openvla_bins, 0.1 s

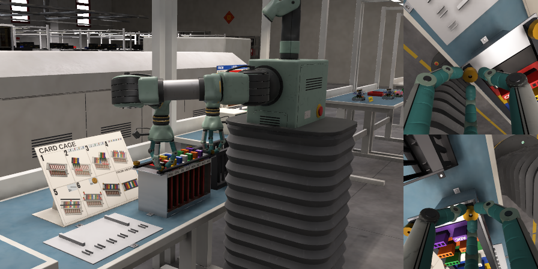R 44 66 1849, -1 98 19, 12 19 -98, 18, tips 0 -16 145, 15 6 145, -14 11 146. L -147 109 1577, -2 98 20, -74 -15 66, 30, tips 0 23 146, 20 -12 146, -19 -11 146. Base. Camera 627, 2 -98 -20

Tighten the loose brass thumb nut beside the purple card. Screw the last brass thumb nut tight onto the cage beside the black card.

128 128 128 129 137 130 5 128 128 128 128 129 128 128 128 128 128 129 128 129 85 119 53 128 128 128 128 128 128 128 128 128 128 128 128
